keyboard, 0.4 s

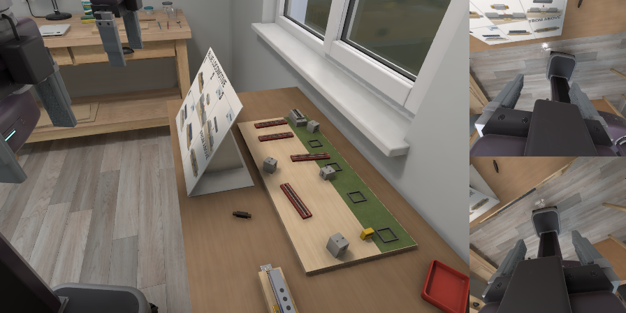R -228 192 259, 0 100 0, -6 0 -100, 94. L -221 194 577, 0 100 0, -6 0 -100, 94. Base. Camera 576, 0 64 77, 100 -1 0

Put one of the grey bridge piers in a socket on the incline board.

R> w1 B 9 57 -13.6
